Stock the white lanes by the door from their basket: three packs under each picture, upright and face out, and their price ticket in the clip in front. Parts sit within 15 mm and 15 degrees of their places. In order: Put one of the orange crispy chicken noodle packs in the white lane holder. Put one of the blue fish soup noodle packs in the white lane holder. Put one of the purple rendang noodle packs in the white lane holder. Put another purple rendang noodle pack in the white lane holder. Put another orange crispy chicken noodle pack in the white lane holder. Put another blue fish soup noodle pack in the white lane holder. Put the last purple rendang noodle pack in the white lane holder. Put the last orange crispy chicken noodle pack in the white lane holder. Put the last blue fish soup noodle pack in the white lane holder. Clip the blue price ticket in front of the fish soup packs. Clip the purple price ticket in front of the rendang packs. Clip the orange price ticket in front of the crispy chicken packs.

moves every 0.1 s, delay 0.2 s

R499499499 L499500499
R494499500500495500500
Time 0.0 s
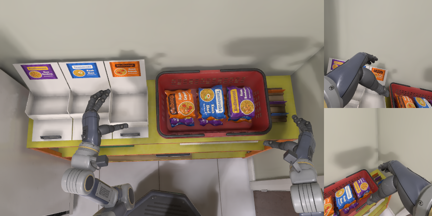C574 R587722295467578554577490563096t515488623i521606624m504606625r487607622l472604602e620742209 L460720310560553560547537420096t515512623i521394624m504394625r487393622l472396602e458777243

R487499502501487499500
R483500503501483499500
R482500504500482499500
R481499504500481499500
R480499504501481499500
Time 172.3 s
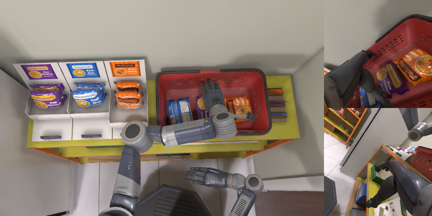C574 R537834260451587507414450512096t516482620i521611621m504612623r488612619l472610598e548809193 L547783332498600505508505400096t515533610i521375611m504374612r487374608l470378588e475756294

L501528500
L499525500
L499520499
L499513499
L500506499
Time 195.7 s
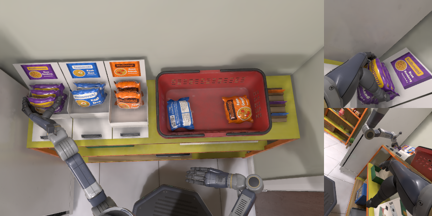C574 R537834260451587507414450512096t516482620i521611621m504612623r488612619l472610598e548809193 L378780337496520598600497504096t515521618i521385619m504385620r484388618l471386595e441808229

Lr500496498l505489487
Lr501496498
Lr501495498
Lr502495497
Lr502494497
Lr503494497
Lr503493497l504490488
Lr504493497
Lr504493497
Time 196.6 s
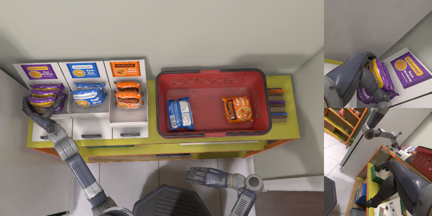C574 R537834260450587507414450512096t516482620i521611621m504612623r488612619l472610598e548809193 L379780337497520598600496504096t515521618i521385619m504385620r485387617l471385595e441808229

Lr505493496
Ll503490489
Lr504493496
Lr503492496l503491489
Ll503493491
Lr502492496l503493491
Lr502491496l503493493
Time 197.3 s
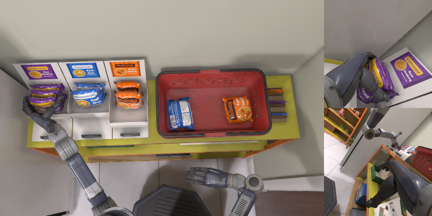C574 R537834260450587507414450512096t516482620i521611621m504612623r488612619l472610598e548809193 L379780337497520598600496504096t515521618i521385619m504385620r488386617l471385593e441808229

hold
Lr502490495l504494495
hold
L492491496t500506497i500491493m500491493r502485490l502490489
L495485496t500509495r501484489l501489488
L496478493t499507496r500485489
L496471489t499504496i500497498m500497498r498495495l501489488
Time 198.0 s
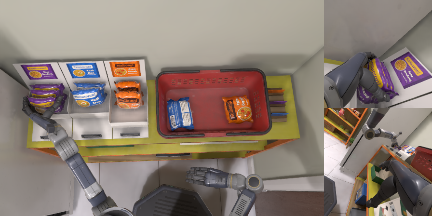C574 R537834260450587507414450512096t516482620i521611621m504612623r488612619l472610598e548809193 L379779337497520598600497504096t515523618i521384618m504383619r489384616l471384593e441808229

L495465486t501502498i500499500r498503501l501489489e482494501
L499461489t501501499r498505504l502498498e478492503
L508462492498502503500r499505504l502504506e480491506
L520467495496504504500l502505507e483491506
L534476499493507505500e487493505
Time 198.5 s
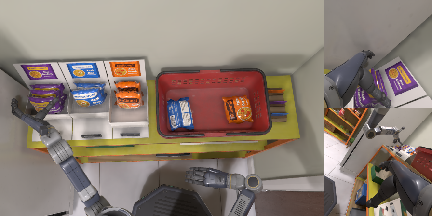C574 R536834260451587507414450512096t516482620i521611621m504612623r488612619l472610598e548809193 L377764332496520598600499504096t515531612i521376612m504376613r488372608l469374582e434806231

L545485503491510507500e490494506
L552491506489512509500e491494508
L554492507488513509500e488491511
L555492507488513509500l500499499e486488516
L555493506488512509500e485485520
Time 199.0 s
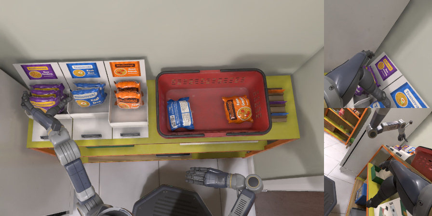C574 R537834260451587507414450512096t516482620i521611621m504612623r488612619l472610598e548809193 L397754333507534594599510489096t515531612i521376612m504376613r488375610l471380590e427802234

L555494506488512509500e484482525
L555494505488512508500e485479530
L555494503489512508500e488477533
L555494502491512508500e493477534
L556495501493512508500e500479533
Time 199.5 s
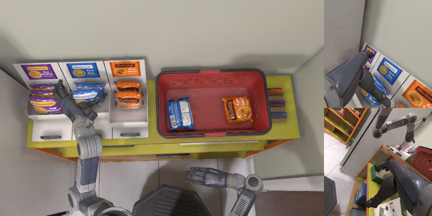C574 R537834260451587507414450512096t516482620i521611621m504612623r488612619l472610598e548809193 L427752337519556580591520464096t515531612i521376612m504376613r488375610l471380589e420793246

L556496500495512507500e505482531
L556497499497512506500e509484529
L555498497497511506500e513485530
L555498496497511506500e517484531
L556498496497511506500e520482531
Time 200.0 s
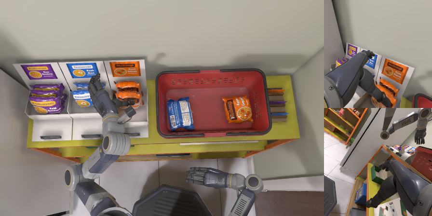C574 R537834260451587507414450512096t516482620i521611621m504612623r488612619l472610598e548809193 L458750337527569567577527442096t515531612i521376612m504376613r488375610l471380589e420782264

L556499496497511506500e523483529
L555501495497511506500e526485526
L555502495497511506500e528485525
L555502495496511506500e532484524
L556503495495510506500e536483522
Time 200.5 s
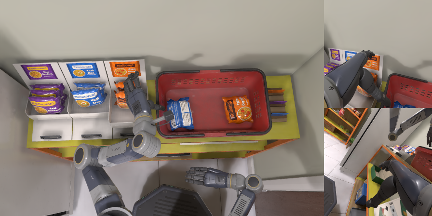C574 R537834260451587507414450512096t516482620i521611621m504612623r488612619l472610598e548809193 L488750335531576557560531426096t515531612i521376612m504376613r488375610l471380589e431773280

L556505496493509507500e540481520
L556506496492508508500e542480518
L555507495492507509500
L555508495492507509500
L555508495492508508500
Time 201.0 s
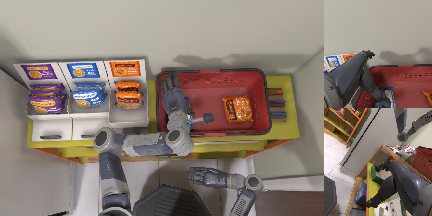C574 R537834260451587507414450512096t516482620i521611621m504612623r488612619l472610598e548809193 L518753333529586542542528414096t515531612i521376612m504376613r488375610l471380589e452763292

L555509495492508508500e545485501
L554509496492508508500e545483498
L554509496492507508500e544481495
L555509495492507508500
L542507496495506506500
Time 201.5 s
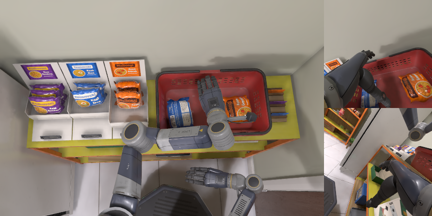C574 R537834260451587507414450512096t516482620i521611621m504612623r488612619l472610598e548809193 L548759331519595524525519405096t515531612i521376612m504376613r488375610l471380589e478754294

L519503498498503502500
hold
L497499500
hold
hold
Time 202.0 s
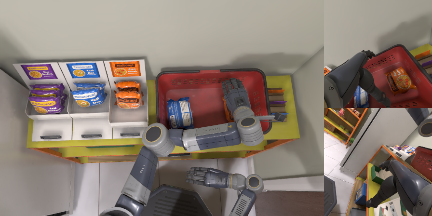C574 R537834260451587507414450512096t516482620i521611621m504612623r488612619l472610598e548809193 L566762329511598515516513402096t515531612i521376612m504376613r488375610l471380589e493748291

L507520502498500500500t500499501i500501501r500502502l500502502
L515540505495500500500t500496502i500503502m500501501
L518548507494500500500t500498501i500502501m500502502r500502501
L516546506495500500500t500497501i500503501m500501500e510512492
L512543504497500500500t500501500i500499500m500501501
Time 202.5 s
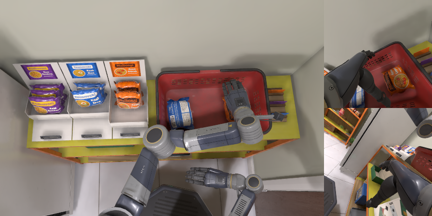C574 R537834260451587507414450512096t516482620i521611621m504612623r488612619l472610598e548809193 L568771330512599511516509402096t515530613i521377613m504376613r488376611l471381591e494752289

L507540502498500499500t500499501i500501501
L503538500t500496502i500503502m500502501
L500534500t500501499i500500499m500500501
L499525499i500499499
L499516499m500499500
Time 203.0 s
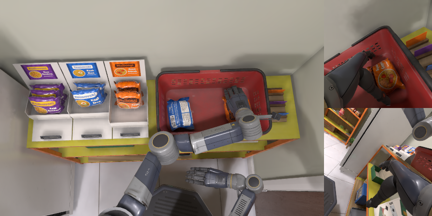C574 R537834260451587507414450512096t516482620i521611621m504612623r488612619l472610598e548809193 L575795333512599505516503401096t515527615i521380615m504378615r488377611l471382591e497760285

L499507499i500499500
L499502499
hold
hold
hold
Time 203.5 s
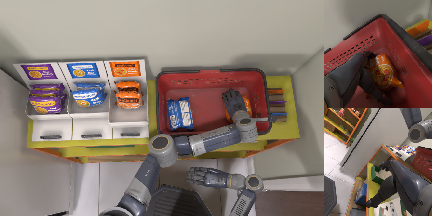C574 R537834260451587507414450512096t516482620i521611621m504612623r488612619l472610598e548809193 L575803333512599505517503401096t515529613i521378614m504377615r488377611l471382591e497764284

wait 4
L499498500t500494504i500509506m500509506r500508506l501507506
Lt500488507i500512508m500513508r500511508l501510508
L499497500t500488507i500512508m500513508r500512508l501510508
L499497500i500512507m500514506r500513506l500510507
L499498500i500514505m500514504r500513503l500510507
L499498500t500503498i500515503m500514502r500512502l500509506
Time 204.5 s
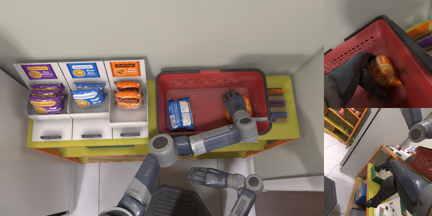C574 R537834260451587507414450512096t516482620i521611621m504612623r488612619l472610598e548809193 L574802333512599505516503401096t515521618i521387621m504386622r488387618l472390598e497764284

L499498500t500508494i500507501m500512501r500512500l501507504
L499498500i500496499m500506501r500506500l501507503
L500498499499499500500t499491505i500499501m500500501r500501500l500501501
L500498499t499481508i500505502m500500501
L499498499t499476509i500510503m500502500
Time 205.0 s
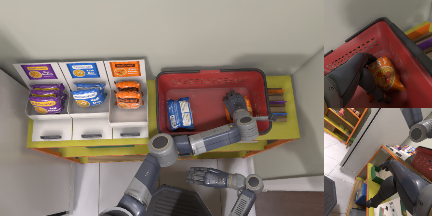C574 R537834260451587507414450512096t516482620i521611621m504612623r488612619l472610598e548809193 L574801334512599505516503401096t516526615i521398625m504401625r488404621l472402606e497763284

L499498500t500480506
L499498500
hold
hold
Lt500486504i500510501m500508500r500504500l501504502
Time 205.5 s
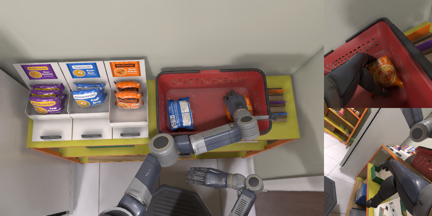C574 R537834260451587507414450512096t516482620i521611621m504612623r488612619l472610598e548809193 L574800334512599505517503402096t516512622i520401626m505402625r488401621l472401605e497763284

Lt500482505i500512500r500509500l501507503
Li500512500m500508500l501508503
Lt499482504i500510500r500507500
hold
L499498499m500503500r500504500l500503501
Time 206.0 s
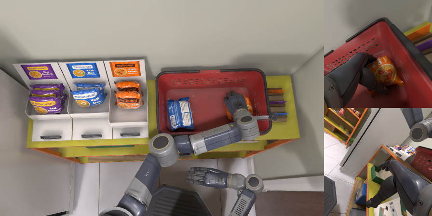C574 R537834260451587507414450512096t516482620i521611621m504612623r488612619l472610598e548809193 L574800334512599505517503402086t516508624i520406626m504408625r488407621l472406607e497763284

L499497499i500509500
L499496500t499485502
L499494500m500502499l500503501
L499491499m500503500r500503500e500493503
L500488498t499486501i500508500r500504500l500503501
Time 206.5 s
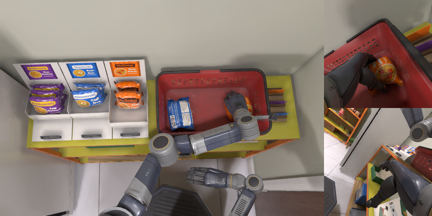C574 R537834260451587507414450512096t516482620i521611621m504612623r488612619l472610598e548809193 L574799334512599505517503402080t516504625i521408626m504410626r487410621l472408608e497762284

L499484499t499486501i500508500m500503500l500503501
L499482499t499486501i500509500r500504500l500504501
L499488499m500503499r500504500
Lt499489501l500504500
Lt499491501i500506501r500504500
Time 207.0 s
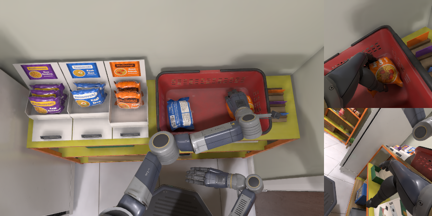C574 R537834260451587507414450512096t516482620i521611621m504612623r488612619l472610598e548809193 L574793334512599505517503402075t516501626i520410625m504412625r487412621l472410609e498759286

Lt499493500i500505500m500501500
Lt499494500i501504500
hold
Lt499493501l500502501
Lt499494501i500504500r500503500
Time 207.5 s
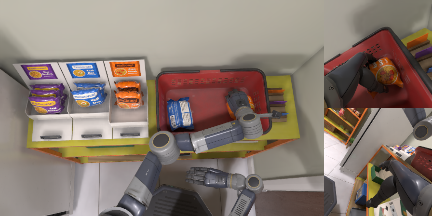C574 R537834260451587507414450512096t516482620i521611621m504612623r488612619l472610598e548809193 L574792334512599505517503402077t516504625i521411625m504413625r487414621l472413608e498758286

Lt499495501i500503500
Lt499495501m500500501
Lt499495501i500502500
Lt499495501
Lm500500499
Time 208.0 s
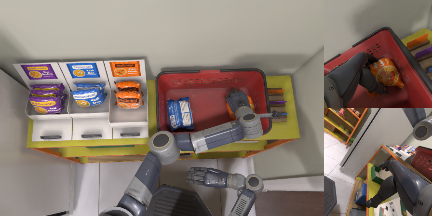C574 R537834260451587507414450512096t516482620i521611621m504612623r488612619l472610598e548809193 L574792334512599505517503402080t516507624i521410625m504413625r487415621l472413609e498758286

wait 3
Lt499493501
Li500503500m500501500
L499487499
L499468500
L499456499t499494501
L499454498
L495456499500501500500t499495501e501477504
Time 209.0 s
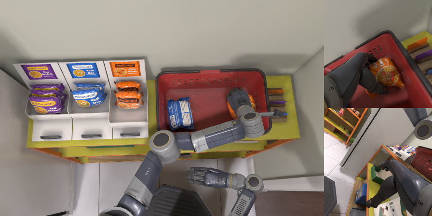C574 R537834260451587507414450512096t516482620i521611621m504612623r488612619l472610598e548809193 L574786334512599505517503402081t516507624i521410625m504412625r487415621l472413609e498755286

L488457500501502501500e495477507
L478463500503505504500i500502500
L470470499506509508500
L463476498508512510500
L457480499508513511500
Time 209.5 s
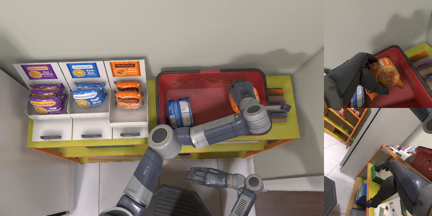C574 R537834260450587507414450512096t516482620i521611621m504612623r488612619l472610598e548809193 L569763334509599507513505401082t516508624i521410625m504413625r487416621l472413609e497744289

L454483499508513511500t499495501e459500513
L453485499508513511500e457498511
L455487498508513511500e456499508
L458489498508513511500e457500505
L461490498508513511500e459500502
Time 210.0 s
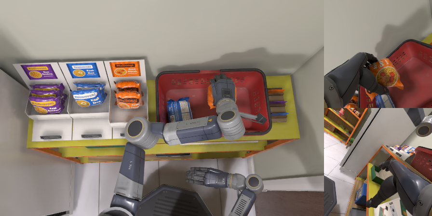C574 R537834260451587507414450512096t516482620i521611621m504612623r488612619l472610598e548809193 L546752334493597522487521403082t516508624i521410625m504413625r487416621l472413609e476744296

L464492499508513511500e460502499
Re501500501 L465494498507513510500e459502497
L465496498508513510500e458502494
L465496498508512511500e457504492
L465497498508512511500e457504488
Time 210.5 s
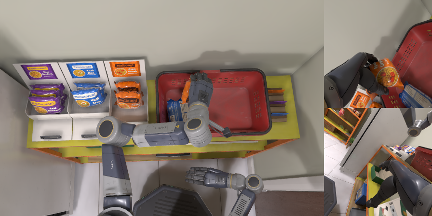C574 R537834260451587507414450512096t516482620i521611621m504612623r488612619l472610598e548808193 L525748334482590539459529414082t516508624i521410625m504413625r487416621l472413609e453744297

L465498497508513511500
L465499496508513510500
L466500496508513510500
L468501495508513511500
L470502495508513511500e460510469
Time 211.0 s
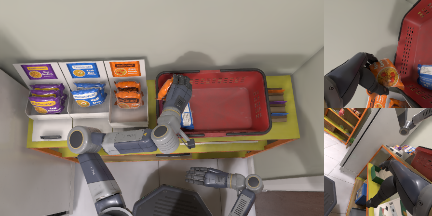C574 R537834260451587507414450512096t516482620i521611621m504612623r488612619l472610598e548809193 L505746334476578558433531432082t516508624i522410625m504413625r487416621l472414609e429748289

L471503494508513510500e461511464
L471503494508512510500
L471505494508513511500
L471505493508513511500
L471505493508513511500
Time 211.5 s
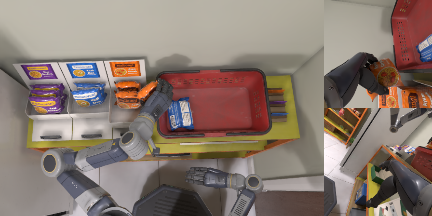C574 R537834260451587507414450512096t516482620i521611621m504612623r488612619l472610598e548809193 L488747332479563575414524455082t516508624i522410625m504413625r487416621l472414609e408754270

L472506493508513511500e477507449
L473507493509513511500e482503449
L475508494509513511500e486503452
L478510495508513511500e492504460
L480515496507510509500e497509464
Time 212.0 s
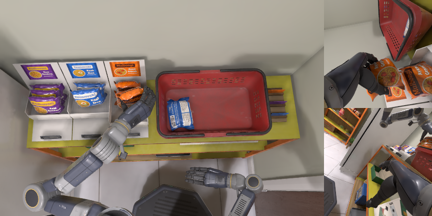C574 R537834260451587507414450512096t516482620i521611621m504612623r488612619l472610598e548809193 L473751329487547588402510481082t517508624i522410625m504413625r487416621l472413609e395760243

L483521497504506506500
L488528498502503503500
L495533499
L499534499
L500532499
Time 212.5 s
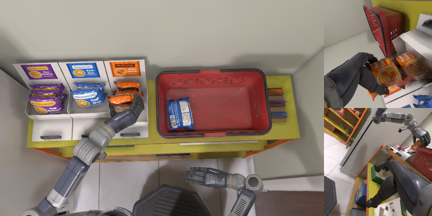C574 R537834260451587507414450512096t516482620i521611621m504612623r488612619l472610598e548809193 L463761328496536593400498496082t517508624i522410625m504413625r487416621l472414609e394767225

L501526498e507512490
L501518498
L501514497
L501513496
L500509497
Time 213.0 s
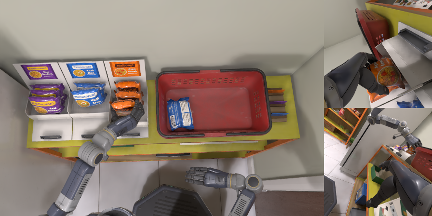C574 R537834260451587507414450512096t516482620i521611621m504612623r488612619l472610598e548809193 L462776328496536593400498497082t517508624i522410625m504413625r487416621l472414609e399776218

hold
L501500499
hold
hold
hold
hold
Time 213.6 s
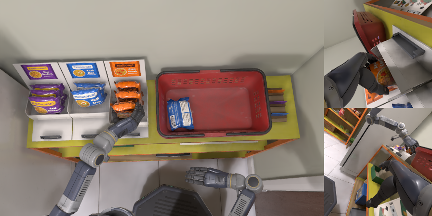C574 R537834260451587507414450512096t516482620i521611621m504612623r488612619l472610598e548809193 L462781327496536593400498497082t517508624i522410625m504413625r487416621l472413609e401778216

L502498498
hold
hold
hold
hold
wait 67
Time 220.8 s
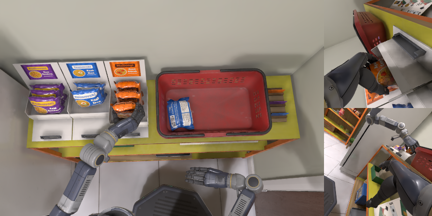C574 R537834260451587507414450512096t516482620i521611621m504612623r488612619l472610598e548809193 L463780327496536593400498497082t517508624i522410625m504413625r487416621l472413609e401778216

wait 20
R502477505t500501501i500499501m500497501r500497501l500496502 L501499500
R502454511t500502501i500499500m500498500 L501500500t498499500i499496499m500494499r501495500l500496498
R502446513t500507502i500497501m500497500r500497501 L501500501t497511496i499480495m500483497r500477496l499483493
R502446512t500502500i500499500m500499500 Lt499521490i499470489m500465489r501464490l499471484
R502445512t500505501i500497501 L500499501t499522488i500470487r500464487l499473483
R501445512t500507502i500496502m500498501 L500499501t499514491l500484488
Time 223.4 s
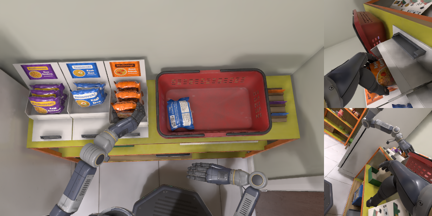C574 R537818265451587507414451512096t516485621i521610622m504610623r488610620l472606600e560811195 L463781327496536593400498497091t516511623i521404624m504406624r487409621l472408607e401778217

R501445512t500509503i500495502 L500499501t499505495m500491495l499491491
R501445513500500501500e557479537 L500497501t500502497
R500446515t499493499i500502500m500501501e550473541 L500494501
R498447517t499496499i500501500m500500501e541469545 L500492500
R493451523502499498500t500492498i500503499m500501500l501499501 L501489499
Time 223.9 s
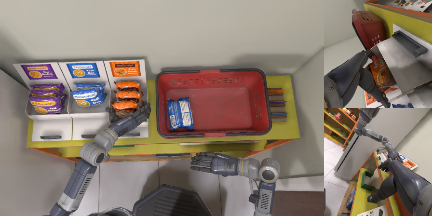C574 R538789272451587507414451512096t516494624i521604624m504607624r488609620l472606600e594806211 L463780329496536593400498497096t514532611i521374611m504374613r487373608l471379589e401778218

R488456530504497494500 L501485497
R481466538505496490500 L500479494
R475476543506495488500l500501500 L500472491
R472483545508494486500 L500466489
R471488545509494485500 L501463489e488476507
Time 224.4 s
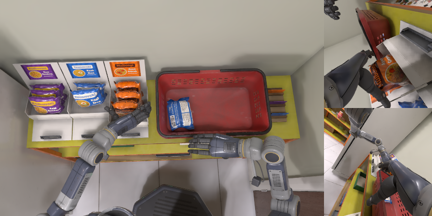C574 R533765287459591509409459506096t515485622i521608623m504608624r488609620l472605601e609784241 L463773328496536593400498497096t515533610i521374611m504373612r487373608l471379588e398775220

R470494545509494485500 L503465491497500497500
R470499544509494485500e470456535 L504471493493501494500
R470504542509494484500 L504481495490501491500
R473507537508495485500 L504489497488500488500
R484506522505497490500 L503493499486500487500
